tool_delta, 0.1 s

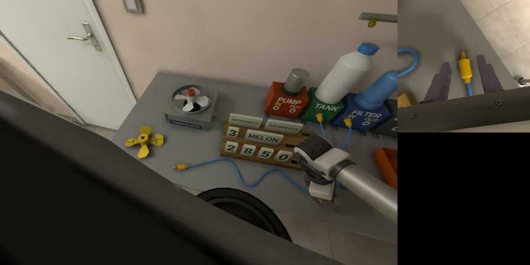R 413 520 111, 54 75 -37, -56 -1 -83, 40. Base. Camera 558, 0 81 58, 100 0 0

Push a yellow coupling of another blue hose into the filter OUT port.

R488500514499500501500 B500500500
